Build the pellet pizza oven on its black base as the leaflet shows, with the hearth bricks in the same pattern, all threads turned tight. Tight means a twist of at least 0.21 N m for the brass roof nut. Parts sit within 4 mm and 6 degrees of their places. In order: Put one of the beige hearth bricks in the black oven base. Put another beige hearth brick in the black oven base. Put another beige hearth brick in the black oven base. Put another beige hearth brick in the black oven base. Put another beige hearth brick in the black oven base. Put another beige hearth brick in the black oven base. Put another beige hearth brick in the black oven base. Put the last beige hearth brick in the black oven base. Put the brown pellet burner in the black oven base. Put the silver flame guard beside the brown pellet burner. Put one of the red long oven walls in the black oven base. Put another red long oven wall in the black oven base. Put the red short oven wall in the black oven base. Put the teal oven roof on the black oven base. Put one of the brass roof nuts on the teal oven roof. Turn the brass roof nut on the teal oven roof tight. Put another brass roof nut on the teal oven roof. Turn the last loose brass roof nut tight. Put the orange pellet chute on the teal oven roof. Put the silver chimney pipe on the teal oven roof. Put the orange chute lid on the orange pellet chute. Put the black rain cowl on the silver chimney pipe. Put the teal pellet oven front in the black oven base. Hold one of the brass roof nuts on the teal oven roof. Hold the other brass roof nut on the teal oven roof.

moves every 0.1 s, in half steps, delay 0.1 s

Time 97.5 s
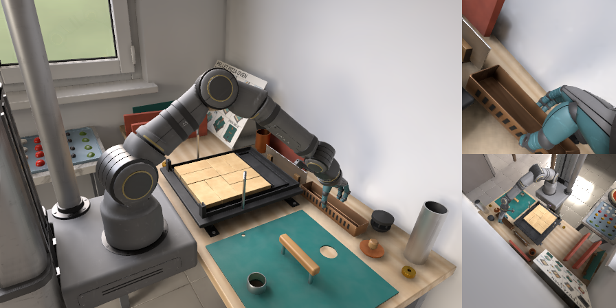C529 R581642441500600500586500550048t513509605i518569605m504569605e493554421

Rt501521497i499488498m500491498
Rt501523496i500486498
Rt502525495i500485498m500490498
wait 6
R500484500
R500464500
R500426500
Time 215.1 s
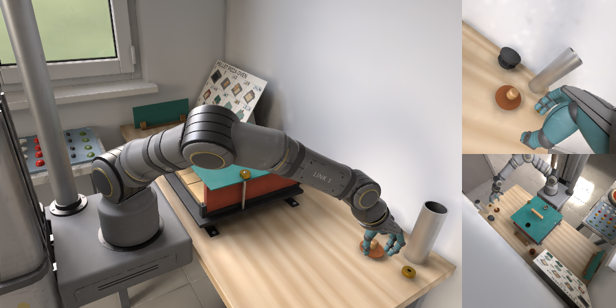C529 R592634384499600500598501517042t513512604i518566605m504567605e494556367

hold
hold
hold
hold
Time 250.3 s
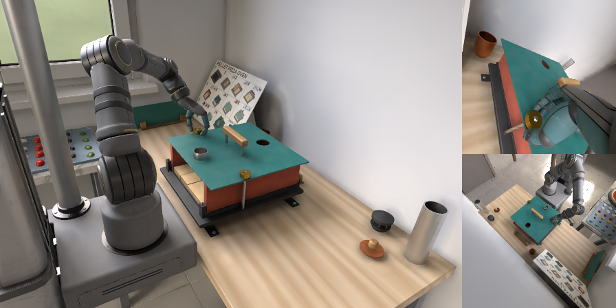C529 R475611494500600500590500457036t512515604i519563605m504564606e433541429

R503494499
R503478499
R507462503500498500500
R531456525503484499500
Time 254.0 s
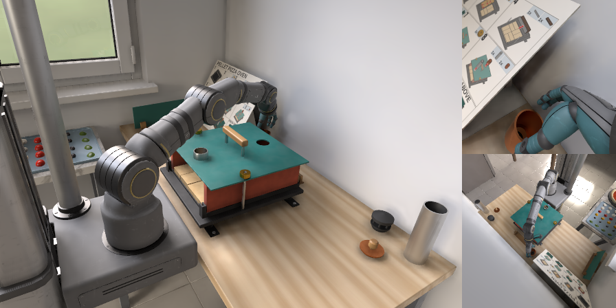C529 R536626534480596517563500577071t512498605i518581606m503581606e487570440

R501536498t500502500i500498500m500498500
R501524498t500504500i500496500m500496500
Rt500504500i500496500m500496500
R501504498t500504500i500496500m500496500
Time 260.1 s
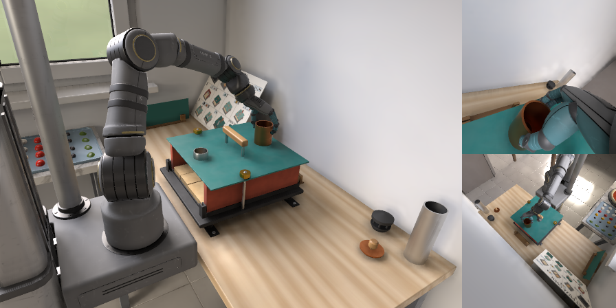C529 R530601482513597520587499451051t513508604i518571605m503571605e448536426

hold
hold
hold
hold
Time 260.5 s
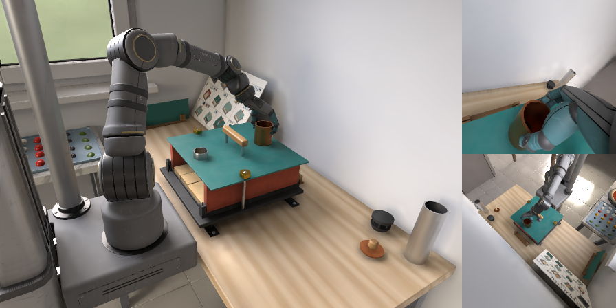C529 R530601482512597520587499451051t513508604i518571605m503571605e449536427

hold
hold
hold
hold
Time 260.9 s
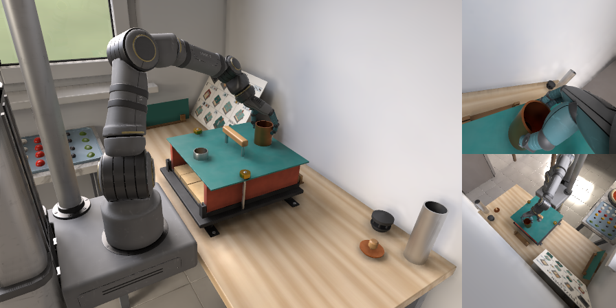C529 R530601482512597520587499451051t513508604i518571605m503571605e449536427

hold
hold
hold
hold
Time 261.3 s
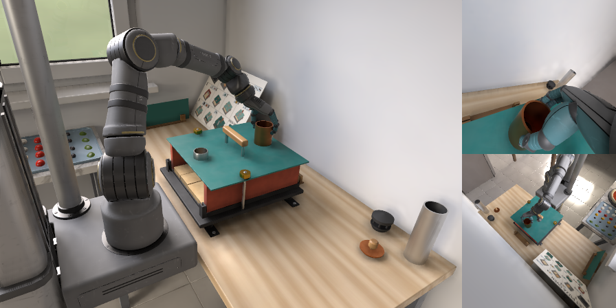C529 R530601482512597520587499451051t513508604i518571605m503571605e449536427

Rt500512499i500492499m500495499
Rt500499500i500499500m500499500
R501500498i500501500m500501500
Rt500499500i500502500m500502500
Rt500499500i500502500m500503500
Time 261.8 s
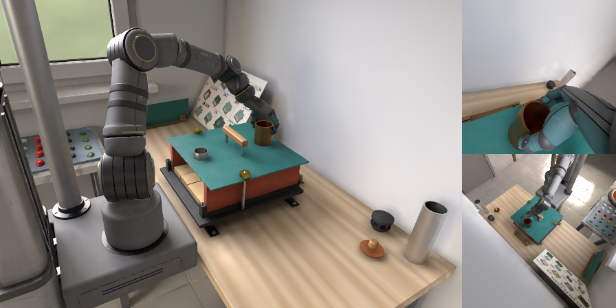C529 R529601482512597520587499451055t513505604i518573605m503573605e448536427

Rt500498500i500503500m500503500
Rt500493500i500507500m500507500
R503500499t500494500i500506500m500505500
Rt500496500i500503500
hold
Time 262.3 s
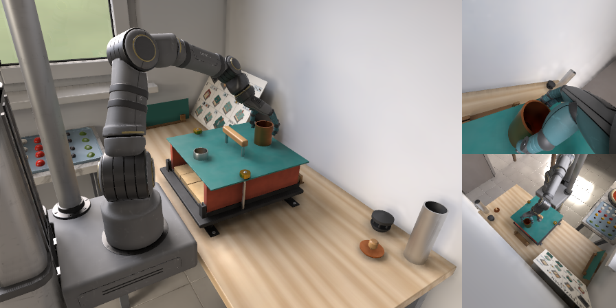C529 R529601482512597520587499451066t513500605i518579605m503578605e448536427

R501492498t500501500
R501476498t500501500
R501464498
R503456499
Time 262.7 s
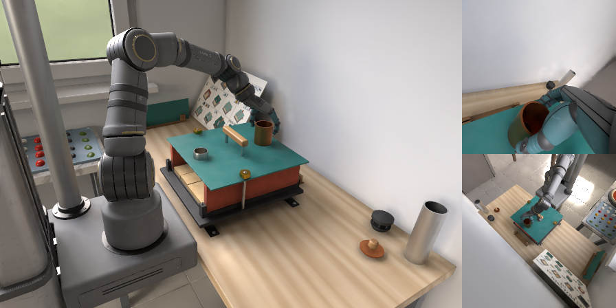C529 R529599482512597520587499451067t513499604i518579605m503579605e449536426

R514458489
R533462471498498499500
R559472445494494499500
R584482424492492499500
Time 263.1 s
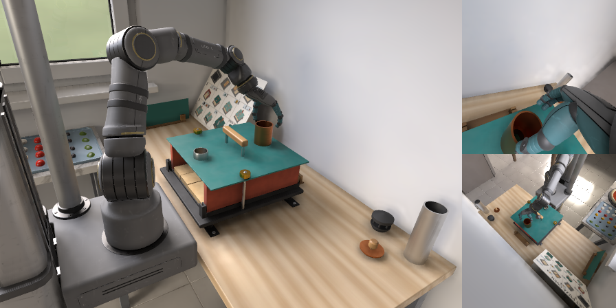C529 R532593480513597520587499451067t513499604i518579605m503579605e449535424

R600490409490490498500
R608496399491490496500
R611496398491490496500
R612498396491490496500
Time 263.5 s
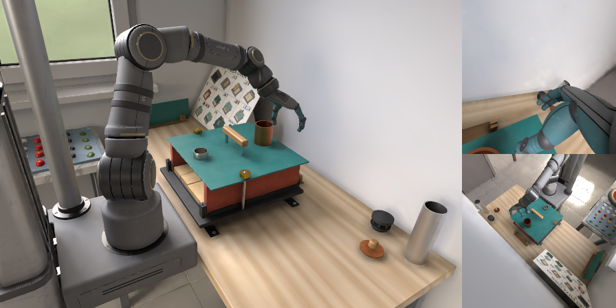C529 R547592466513598516590495456067t513499604i518579605m503579605e454533421

R612498396491490496500
R612500396491490496500
R612498396491490496500
R612500396491490496500
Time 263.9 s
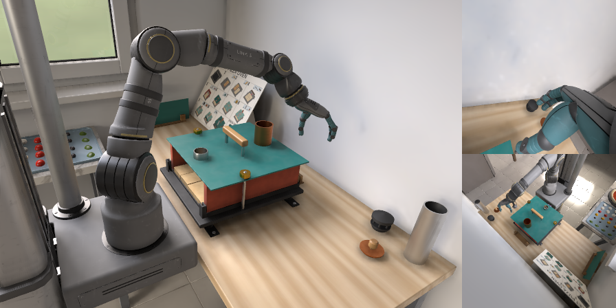C529 R567592448514598511592491462067t513499604i518579605m503579605e464534419

R612498396489490495500
R612500396489490495500
R612500396491488496500
R612500396491488496500
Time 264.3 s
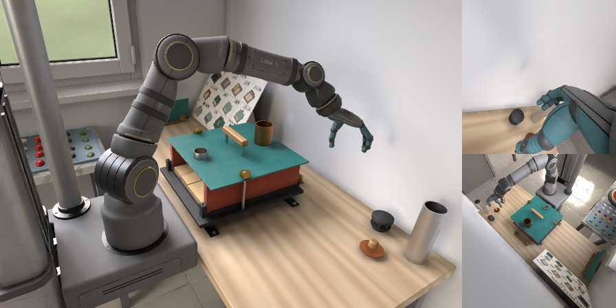C529 R582592434515599507594488467067t513499604i518579605m503579605e473537418

R612498396492488494500
R612498396492490494500
R612502396492490494500
R612506396491490496500
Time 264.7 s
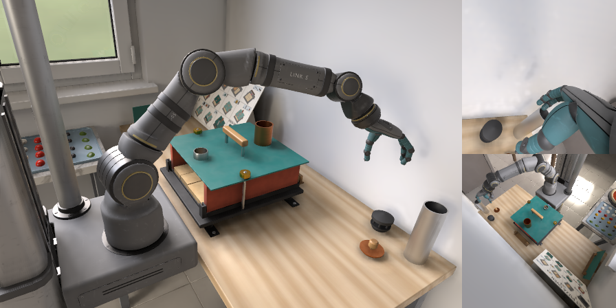C529 R602592416517599502595484474067t513499604i518579605m503579605e491545412

R608516399491490496500
R601532405491490496500
R583548421491490496500
R558562443494492495500
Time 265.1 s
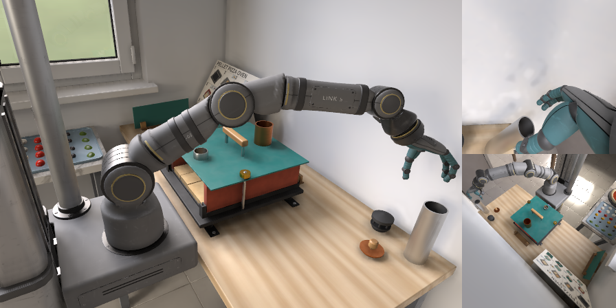C529 R619596401518598498596482480067t513499604i518579605m503579605e506560402

R534558467495494496500
hold
R507518494
hold
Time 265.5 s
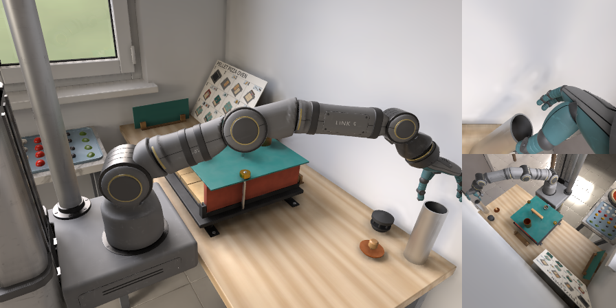C529 R623603397520598496596480483067t513499604i518579605m503579605e510566399

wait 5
R499498502
hold
hold
hold
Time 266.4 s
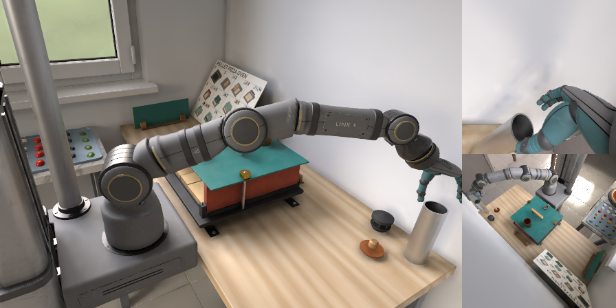C529 R623603397520598496596479483067t513499604i518579605m503579605e510566399

hold
R501516498
R501532498
R501546498
R500548500
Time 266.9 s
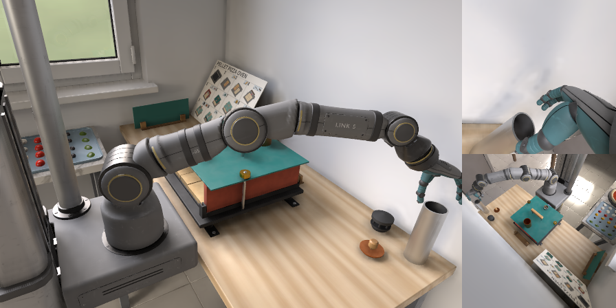C529 R623606397520598496596479483067t513499604i518579605m503579605e510567399

R501544498
R498536499t500503500i500498500m500497500
R498524499t500505500i500496500m500495500
R500514500t500505500i500496500
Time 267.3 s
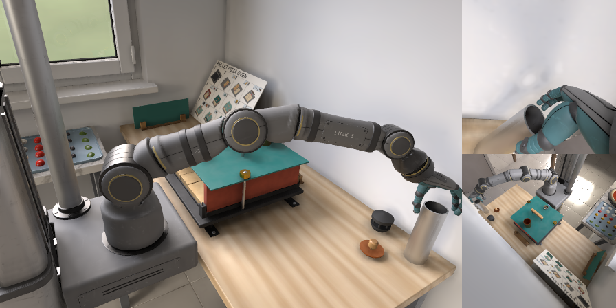C529 R623613397520598496596479483064t513501604i518578605m503578605e510567400

Rt500505500i500496500m500495500
Rt500505500i500495500m500495500
Rt500505500m500495500
Rt500499500i500495500m500495500
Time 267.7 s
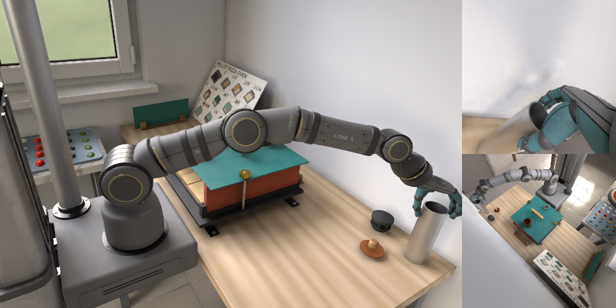C529 R623614397520598496596479483053t513506604i518572605m503571605e510568400

Ri500495500m500495500
Ri500495500m500495500
Ri500495500m500495500
Ri500495500m500497500
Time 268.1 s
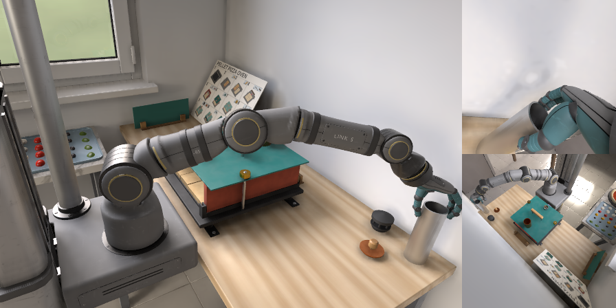C529 R623614397520598496596479483050t513505604i518568605m503567605e510568400

Rt500510500m500498499
Rt501520499i499492499m500496499
Rt501527496i499487497m500494498
Rt501524497i499486497m500493498
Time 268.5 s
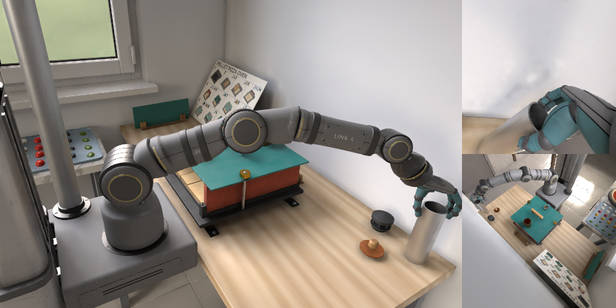C529 R623614397520598496596479483047t513506605i518566606m503565605e510568400

R500496500t501525496i500483497m501490498
R500484500
R498464499
R498428499
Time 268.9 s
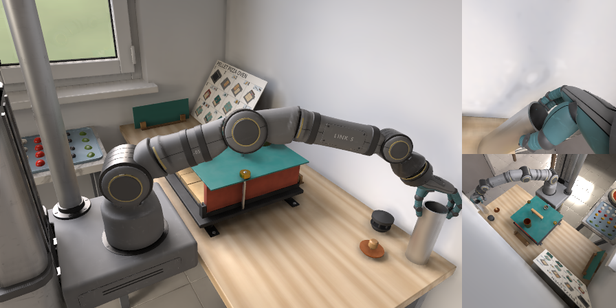C529 R623613397520598496596480483045t513507605i519565606m504565605e510567400

R496394500
R489366504
R482354507
R468352512
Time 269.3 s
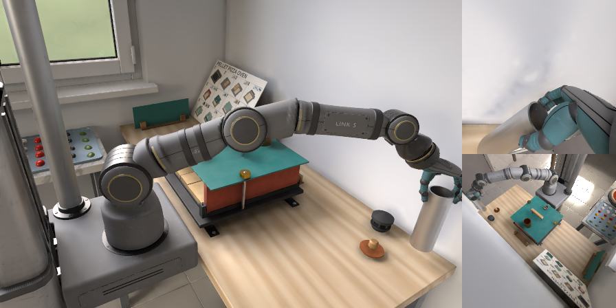C529 R623600397520598496596479483045t512507605i519565606m504564606e509566399

R454358519
R437378524
R423398531
R407426537t503525496
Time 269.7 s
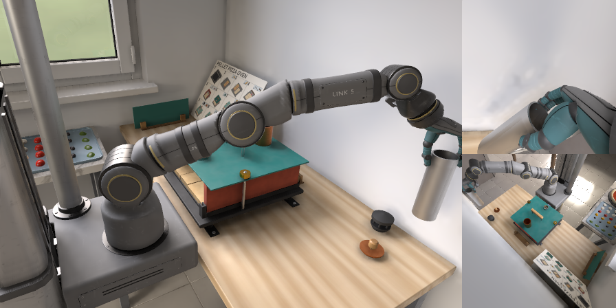C529 R616576400520598496596479483045t512507605i519565606m504564606e503555400

R388452544
R372474551
R362490555
R357498555
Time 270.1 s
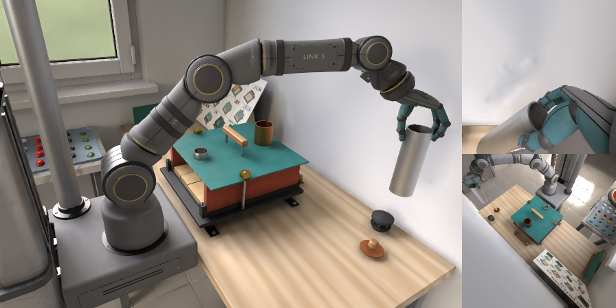C529 R601568406521598496596479483045t514507605i519565606m504564606e488540404

R357502555
R357502555
R359502556
R359502556
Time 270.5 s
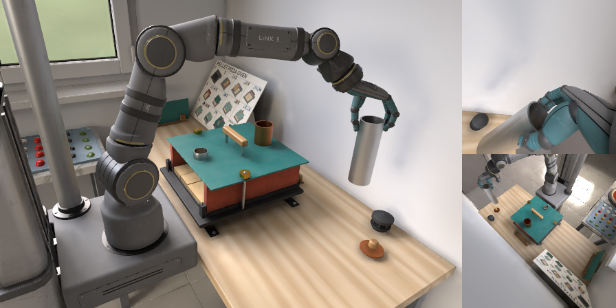C529 R576568416521598497596479483045t514507605i519565606m504564605e462527399

R361500556
R361498556
R361498556
R361498556
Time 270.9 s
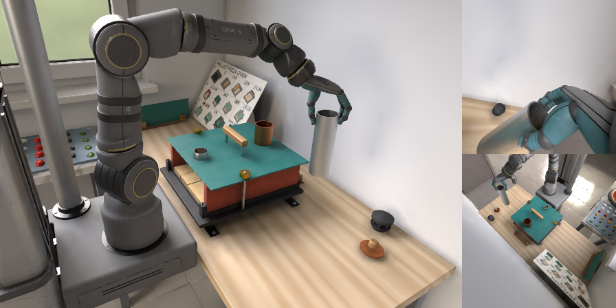C529 R554568425521598497596479484045t514507605i519565606m504564605e450526385

R361496556
R362496555e471512448
R361496556
R362498555
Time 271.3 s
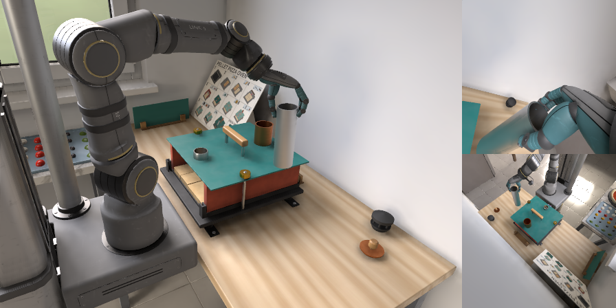C529 R532568433521598497596479484045t514507605i519565606m504564605e445528376

R361498556
R361498556
R361498556
R363498557
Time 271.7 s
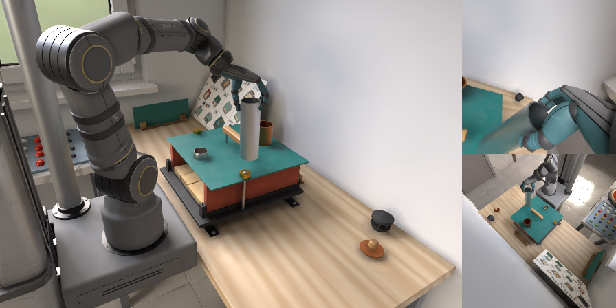C529 R513568441521598497596479484045t514507605i519565606m504564605e443528373

R366502556t500525496m500492498
R379506551
R398512542
R425514530
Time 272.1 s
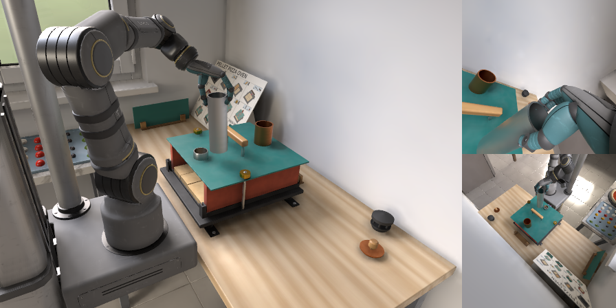C529 R491569449521598497596479484045t513507605i519565606m504564605e443528375

R457510518
hold
hold
hold
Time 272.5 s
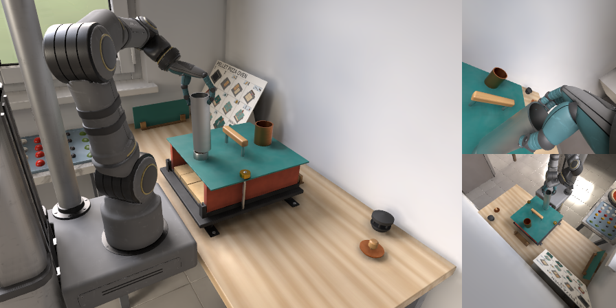C529 R482571453521598497596479483045t513507605i519565606m504564606e443527378

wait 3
R503500499
R504500500
hold
hold
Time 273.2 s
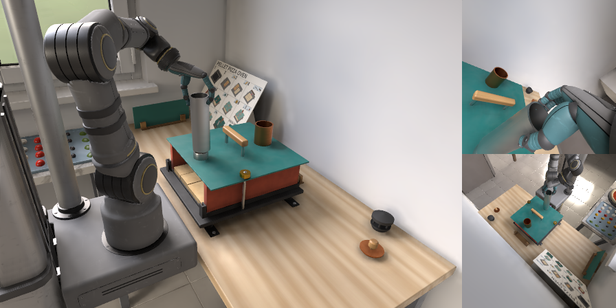C529 R482571453520598496596479483045t513507605i519565606m504564606e443527378

hold
hold
R503500497499500502500
R505502498499500506500
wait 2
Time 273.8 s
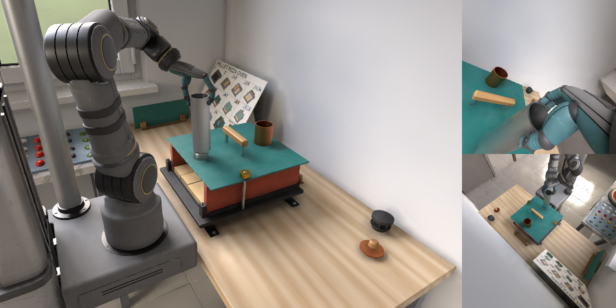C529 R482571453519598496597481483045t513507605i519565606m504564606e443527378

hold
hold
R503502499
R503506499
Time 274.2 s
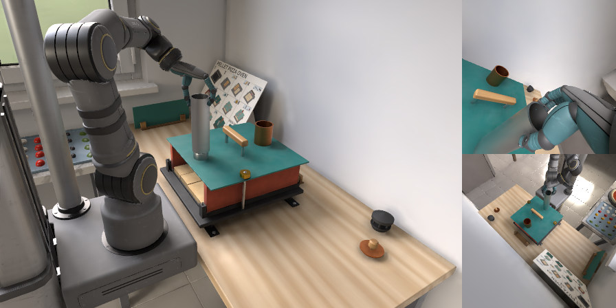C529 R482571453518598496597482483045t513507605i519565606m504564606e443527378

R503510499
R503510499
hold
R503502499499500502500
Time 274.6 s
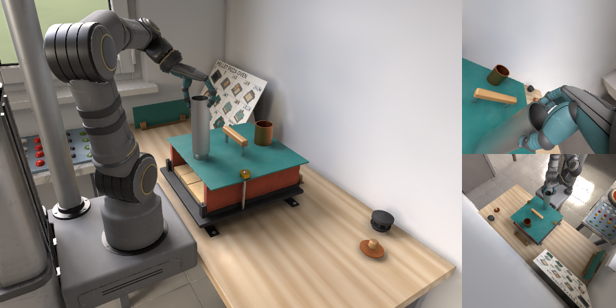C529 R482573453518598496597482483045t513507605i519565606m504564606e443527378

hold
hold
hold
R500508500
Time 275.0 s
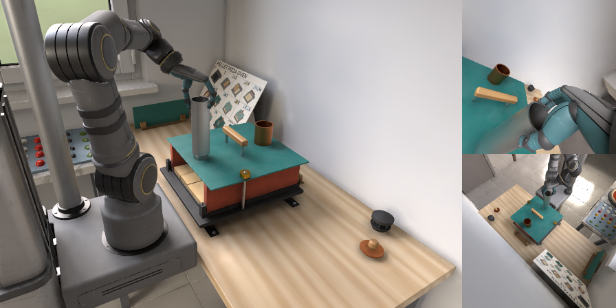C529 R482573453517598496597482483045t513507605i519565606m504564606e443527378

R500518500t502525496
R500524500
R501522498
R501516498
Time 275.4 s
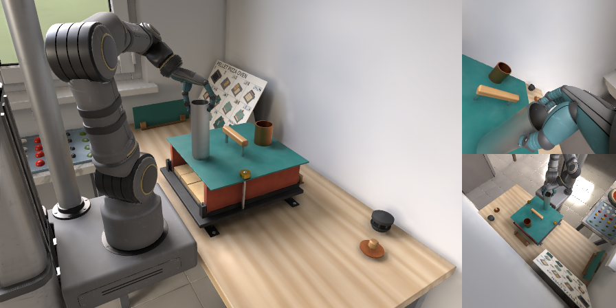C529 R482576453517598496597482483045t513507605i519565606m504564606e443527379

hold
hold
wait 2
Rt501519498i499488498m500494499
Rt500507500i499496500m500498500
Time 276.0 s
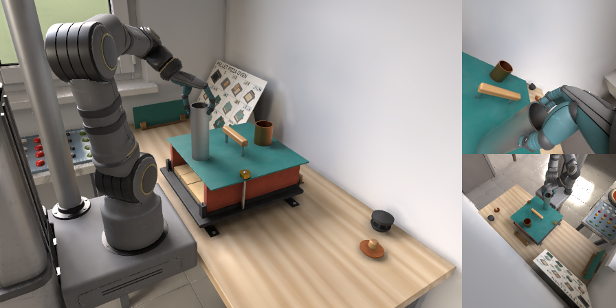C529 R482578453517598496597482483045t513507605i519565606m504564606e443527379

Rt500499500i500501500m500501500
Rt500499500i500501500m500501500
Rt500499500i500502500m500502500
Rt500498500i500502500m500502500
Rt500495500i500507500m500507500
Rt500494500i500509500m500510500
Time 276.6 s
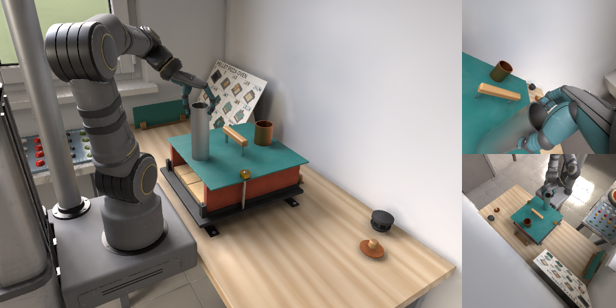C529 R482578453517598496597482483051t513504605i518569606m503567606e443527379

Rt499498500
Rt499501499i499503499m500504499
hold
Rt500502500
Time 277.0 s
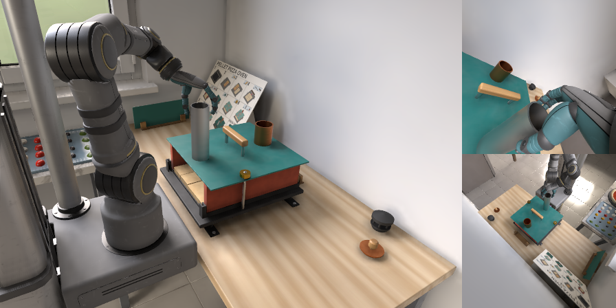C529 R482578453517598496597482483062t513502604i518576605m503576605e443527379

R502498501
R502486501
R503472499
R503456499
R505446498e506500496
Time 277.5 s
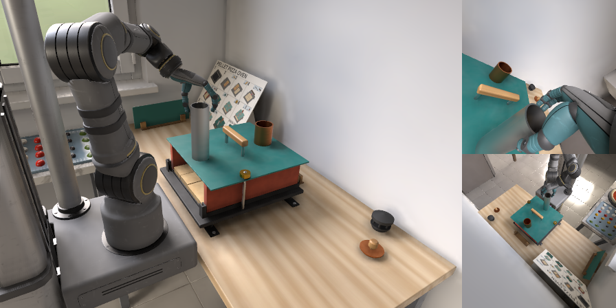C529 R482574453517598496597482483061t513503605i518576605m503576605e443527378

R514444493500502500500
R530450487502504501500
R562474473501506503500
R593502458503508503500t500502500i500496500m500497500
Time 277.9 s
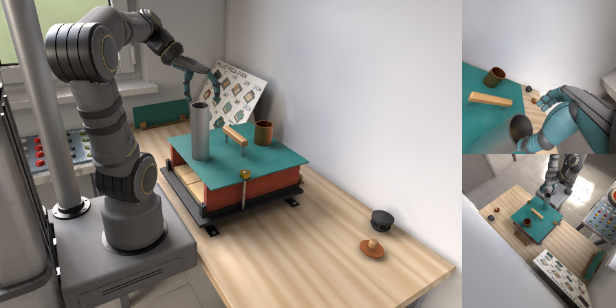C529 R485567452517599496597483482061t513503605i518576605m503576605e444527377

R613530447502508505500t500508500i500490500m500491500
R619550444502508505500t500511500i500488500m500488500
R621560444503510503500t500510500i500494500m500495500
R621564444503510503500t500503500i500496500m500495500
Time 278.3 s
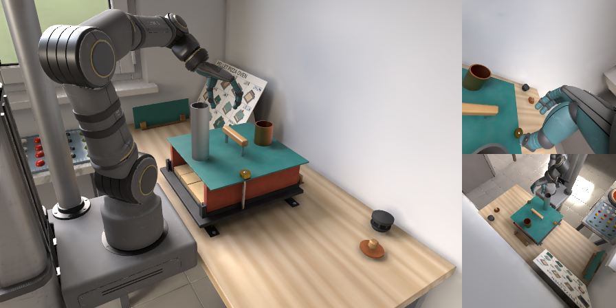C529 R503572444513599496596486477041t513512605i517566605m503566605e443528375

R619566444503510503500t500503500
R619568444501510503500t500503500i500496500
R619568444501510503500t500501500i500499500
R619568444501510503500t500505499i500497500m500498500
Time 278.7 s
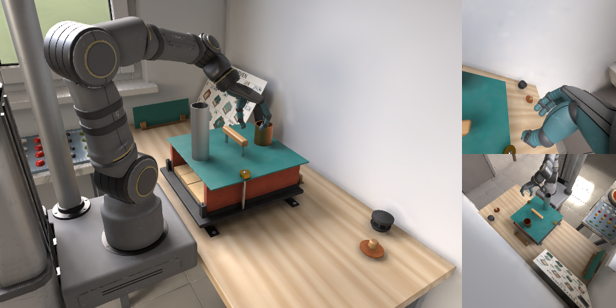C529 R522583435511599497595488472036t513515605i517563605m503564605e445527379

R619568444502510505500t499500500i500501500m500501500
R619568444503510503500t500499500m500501500
R621568444503508503500t500498500m500501500
R621568444503508503500
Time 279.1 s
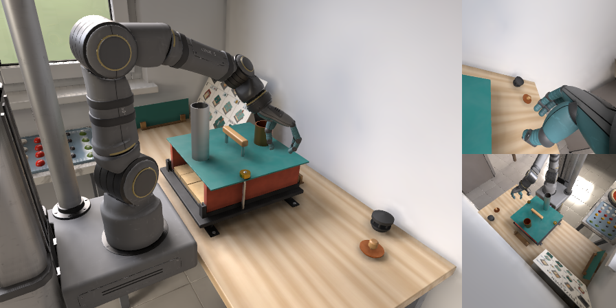C529 R540594427508600497594492467036t513515604i517563605m503564605e451526389

R621568444503510503500
R621568444503510503500
R621568444501510503500
R621568444501510503500
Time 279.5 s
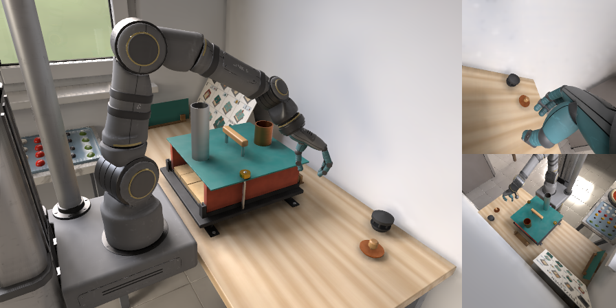C529 R559604418505600498592495462036t513515604i517564605m503564605e464528401

R621568444501510503500
R621568444503510503500
R620572446503510503500
R618574445503508503500
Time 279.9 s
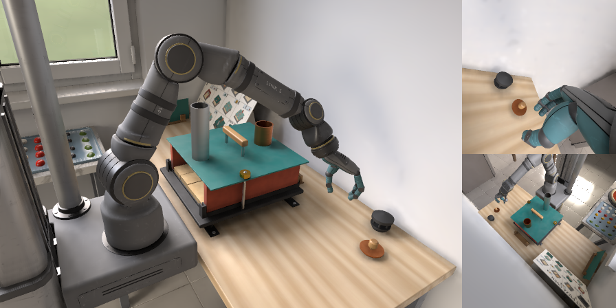C529 R575613411503600498590497457036t513515604i517564605m503564605e476534408

R610580450503508503500
R599582454503508503500
R576582466504508502500
R554576478504506502500
